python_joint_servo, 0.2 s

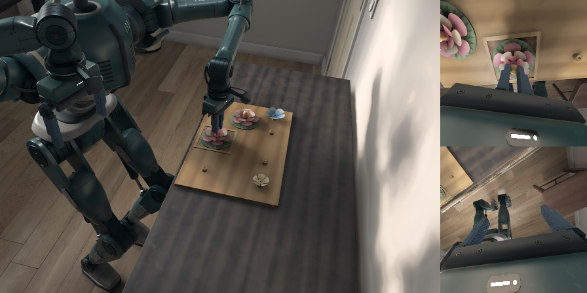R joints -2 120 36 120 -47 99 -136, 293 -296 332, 0 0 -100, 0 -100 0, 110. L joints 100 42 -110 120 -90 74 -105, 378 143 64, 1 0 -100, -4 -100 0, 15. Torso joints 339. Base. Camera 814 -706 832, -33 67 -67, 87 49 5
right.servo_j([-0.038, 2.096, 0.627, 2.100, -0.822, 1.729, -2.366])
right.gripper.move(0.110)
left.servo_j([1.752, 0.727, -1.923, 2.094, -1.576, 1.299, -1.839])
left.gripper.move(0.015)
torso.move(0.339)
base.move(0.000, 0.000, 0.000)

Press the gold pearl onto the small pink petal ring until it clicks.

left.servo_j([1.743, 0.725, -1.929, 2.092, -1.588, 1.292, -1.836])
left.gripper.move(0.000)
